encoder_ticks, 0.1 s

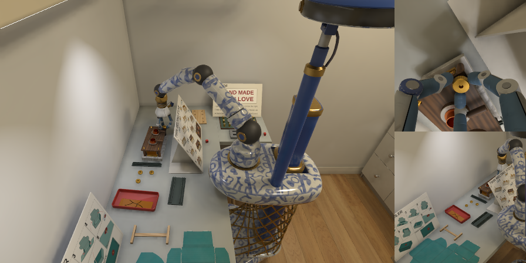R joints 46 52 11 76 -11 53 -149, 495 -355 99, -1 1 -100, -44 90 1, 26, tips 0 -20 147, 18 11 147, -18 10 147. Torso joints 578. Base. Camera 308 827 993, -1 -78 -62, -100 1 1
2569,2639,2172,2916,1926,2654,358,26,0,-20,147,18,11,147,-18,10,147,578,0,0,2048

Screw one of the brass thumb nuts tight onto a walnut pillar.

2568,2638,2171,2917,1928,2653,361,7,0,-15,147,15,9,147,-13,7,147,578,0,0,2048
